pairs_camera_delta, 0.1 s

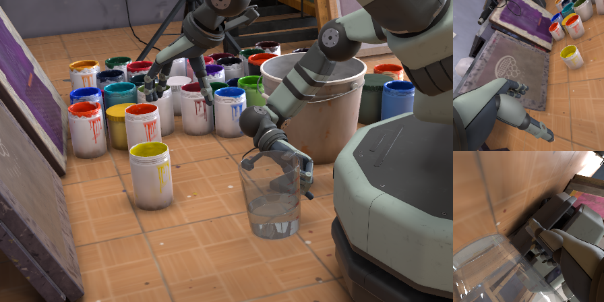R 139 83 1273, -9 69 -72, 98 18 5, 0, tips 54 82 64, 19 40 57, 4 40 54, -10 38 51. L -72 -90 1045, 4 91 41, 90 15 -42, 81, tips 13 10 103, 18 -89 104, 3 -89 105, -11 -90 102. Camera 710, -4 -91 -41

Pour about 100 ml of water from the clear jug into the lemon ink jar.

R: position x=-11 y=-14 z=-9 rotation rx=-0.2 ry=+3.0 rz=+2.1 thumb thumb_x=+0 thumb_y=-2 thumb_z=+2 index index_x=+0 index_y=+1 index_z=-2 middle middle_x=+0 middle_y=+1 middle_z=-3 ring ring_x=+0 ring_y=+1 ring_z=-1 | L: position x=+0 y=+0 z=+0 rotation rx=+0.0 ry=+0.0 rz=+0.1
